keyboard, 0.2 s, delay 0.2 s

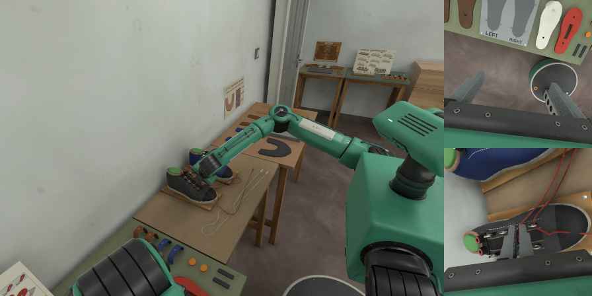R -120 711 831, -30 79 53, 72 55 -42, 5. L -103 450 117, 0 100 0, 40 0 91, 110. Base. Camera 817, -1 54 84, 100 2 0

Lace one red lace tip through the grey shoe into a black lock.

R> a3 f1 s3 x5
